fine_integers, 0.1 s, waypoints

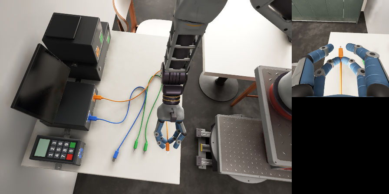R 618 165 65, -8 78 -62, 100 10 -1, 27, tips 18 -23 147, 18 21 147, -18 9 146, -18 -7 146. Camera 712 311 759, 1 -41 -91, -99 -11 4
61750,16489,6523,-15900,-17418,-7620,2734,1818,-2254,14662,1842,2080,14689,-1842,898,14650,-1842,-669,14587

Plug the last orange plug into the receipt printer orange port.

62423,15715,7522,-15899,-17419,-7620,2774,1815,-2264,14660,1842,2136,14711,-1842,-4186,9968,-1842,4243,10022
